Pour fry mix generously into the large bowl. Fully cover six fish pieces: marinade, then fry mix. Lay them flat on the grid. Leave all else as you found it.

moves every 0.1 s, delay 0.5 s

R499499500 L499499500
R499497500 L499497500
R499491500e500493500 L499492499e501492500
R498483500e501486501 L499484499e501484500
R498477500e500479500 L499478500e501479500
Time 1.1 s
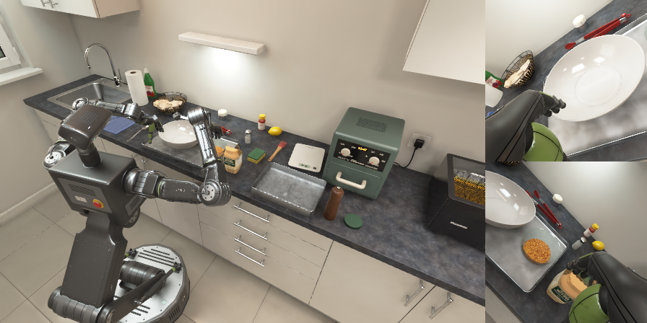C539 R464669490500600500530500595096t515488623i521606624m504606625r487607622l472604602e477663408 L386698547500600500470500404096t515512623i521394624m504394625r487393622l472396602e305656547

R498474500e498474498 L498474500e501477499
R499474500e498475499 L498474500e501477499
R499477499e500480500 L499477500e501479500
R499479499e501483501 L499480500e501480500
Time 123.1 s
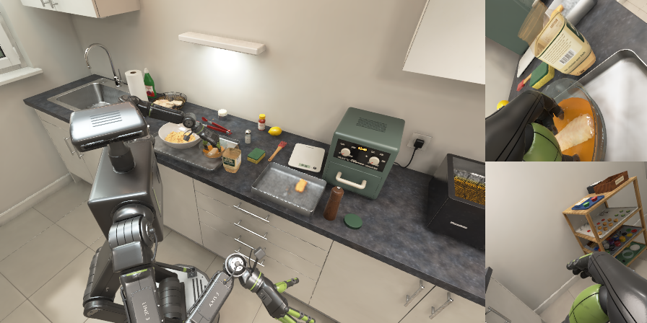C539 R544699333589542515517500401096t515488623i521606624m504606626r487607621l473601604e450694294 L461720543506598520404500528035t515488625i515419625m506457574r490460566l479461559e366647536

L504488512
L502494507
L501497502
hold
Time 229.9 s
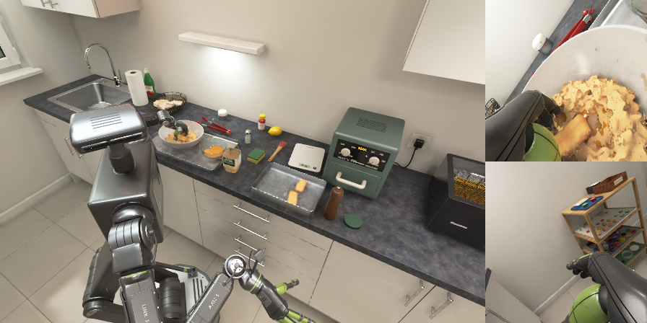C539 R544699332589542515516500401096t515488623i521606624m504606626r487607621l473601604e450694293 L411721578484598514437501422033t512486624i515421625m506456574r490460566l479461560e339665513

hold
Lt505488500i500512500
L500504500t504488500
Lt503488500i500512500
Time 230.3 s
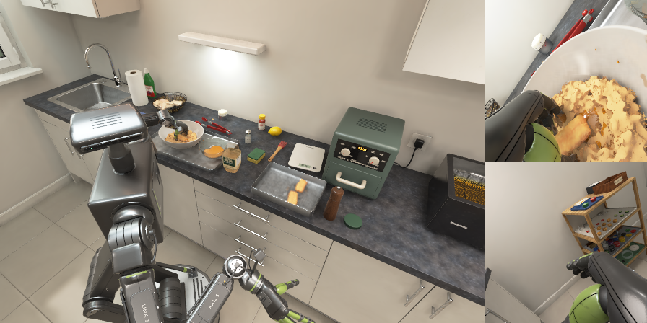C539 R544699332589542515516500401096t515488623i521606624m504606626r487607621l473601604e450694293 L411721578484598514437500422032t512486624i515421625m506456574r490460566l479461560e339665514

Lt503487500
L500504501i500506500
Lt503491499
Li500505499
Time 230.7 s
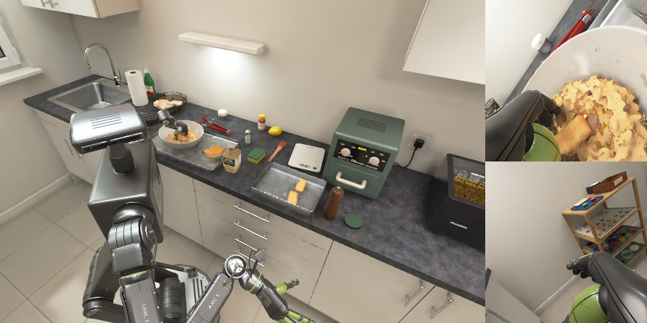C539 R544699332589542515516500401096t515488623i521606624m504606626r487607621l473601604e450694293 L411721578484598513437500422029t512484625i515425626m506456574r490460566l479461560e339665514

Lt503487497i501510497m500500498r500500499l500500499
Lt504482496i502514496m500500497r500500497l500500497
Lt504481496i502514496m500500497
Li502511497m500500497r500500497
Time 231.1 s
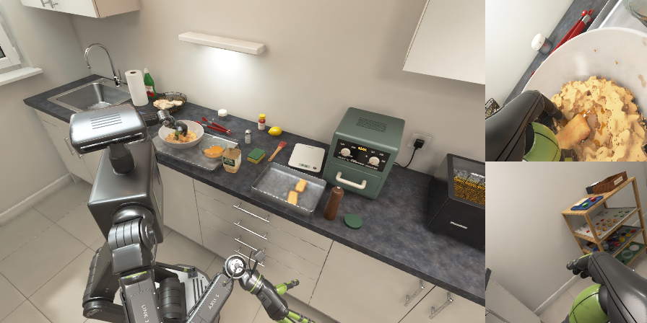C539 R544699331589542515516500401096t515488623i521606624m504606626r487607621l473601604e450694293 L411721577484598513437500422018t512478626i515433626m506456574r490460566l479461560e339665514

Lm500500497r500500497l501499498
L500499501m500500497l501499498
L500490501m500500497r500500497l501499498
L504480498498500497500i501510497m500500497r500500497l500500498
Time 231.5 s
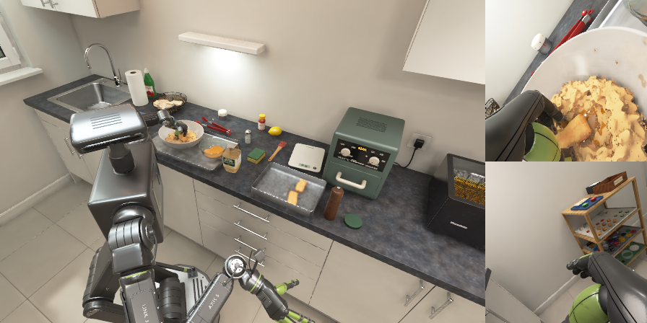C539 R544699331589542515516500401096t515488623i521606624m504606626r487607621l473601604e450694293 L411721577484598513437500422012t512474624i515438625m506456572r490460564l479461558e339665513

L510474492495500493500t502492498i500507498m500500497l500500498e498499498
L518475484490500488500t502495499i500504499m500500497r500499498l500500498e500505499
L526481477485501482500t502493499i501505499m500499498l500499499
L528493476485501481500t502491498i501507498l500499499
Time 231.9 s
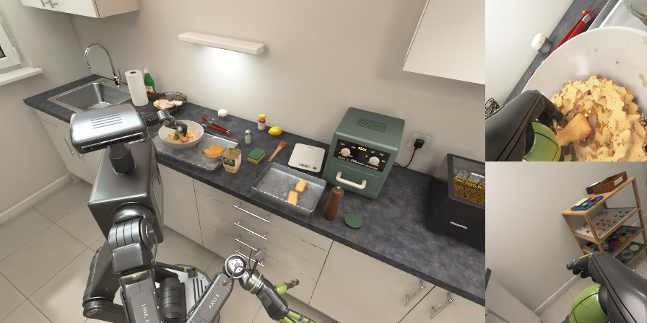C539 R544699332589542515516500401096t515488623i521606624m504606626r487607621l473601604e450694293 L411721577484598513438500422008t513471624i516439625m506456569r490460561l479460555e339665513

L525507480489500485500t502490498i501509498r499499499
L515516488t502489497m500500499
L500518500501500501500i502510497r499499499l500500499
L489516509506500508500r500499499e501500501
